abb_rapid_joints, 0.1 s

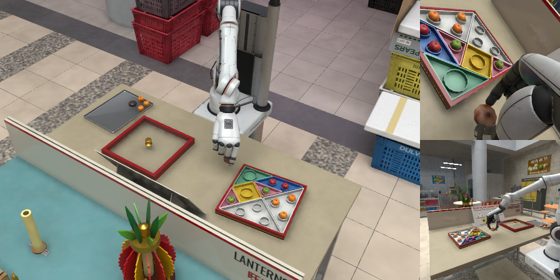R joints -33 -8 125 -7 31 -12, 467 291 73, 0 -3 -100, 81 58 -2, 24, tips 21 34 177, 21 95 178, 9 64 90, -14 60 80, -31 60 73. Torso joints 342. Base. Camera 1650 963 1348, -63 -41 -66, -56 83 2
MoveAbsJ [-33.0,-8.1,125.1,-6.7,31.5,-12.0], vmax, fine, tool0;
g_MoveTo 24.2;
Set_thumb [20.7,33.9,176.7];
Set_index [21.5,94.6,178.1];
Set_middle [9.2,64.2,89.5];
Set_ring [-14.5,60.4,80.0];
Set_little [-31.2,59.8,72.5];
Set_torso [342.3];
Set_base [0.0,0.0,0.0];

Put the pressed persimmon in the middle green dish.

MoveAbsJ [-37.4,-2.6,120.0,-1.7,30.0,-16.9], vmax, fine, tool0;
g_MoveTo 8.7;
Set_thumb [21.3,43.5,174.4];
Set_index [22.6,85.4,176.1];
Set_ring [-14.8,60.8,79.9];
Set_little [-30.6,59.7,72.3];
